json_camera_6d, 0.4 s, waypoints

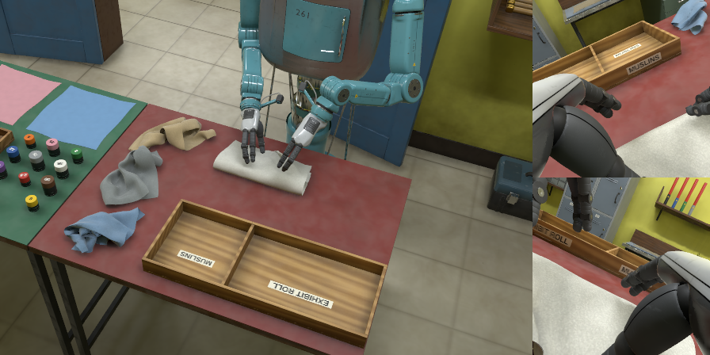R -30 -71 1808, 16 96 22, -28 26 -92, 96, tips 16 -11 123, 21 106 124, 4 106 125. L 64 -71 1720, -41 56 72, 34 -64 69, 96, tips 16 12 123, 21 -106 124, 4 -107 125. Base. Camera 2025, 6 -71 -70
{"right": {"position": [-0.030, -0.071, 1.808], "rotation": [0.947, -0.082, -0.311, -0.281, 0.260, -0.924], "gripper": 0.096, "thumb": [0.016, -0.011, 0.123], "index": [0.021, 0.106, 0.124], "middle": [0.004, 0.106, 0.125]}, "left": {"position": [0.064, -0.071, 1.720], "rotation": [-0.846, -0.529, -0.067, 0.342, -0.636, 0.692], "gripper": 0.096, "thumb": [0.016, 0.012, 0.123], "index": [0.021, -0.106, 0.124], "middle": [0.004, -0.107, 0.125]}, "base": [0.000, 0.000, 0.000]}

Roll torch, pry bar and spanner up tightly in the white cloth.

{"right": {"position": [-0.027, -0.074, 1.815], "rotation": [0.948, -0.080, -0.309, -0.279, 0.259, -0.925], "gripper": 0.096, "thumb": [0.013, -0.013, 0.121], "index": [0.021, 0.106, 0.124], "middle": [0.004, 0.106, 0.125]}, "left": {"position": [0.064, -0.071, 1.719], "rotation": [-0.846, -0.529, -0.067, 0.342, -0.636, 0.692], "gripper": 0.096, "thumb": [0.016, 0.012, 0.123], "index": [0.021, -0.106, 0.124], "middle": [0.004, -0.107, 0.125]}, "base": [0.000, 0.000, 0.000]}
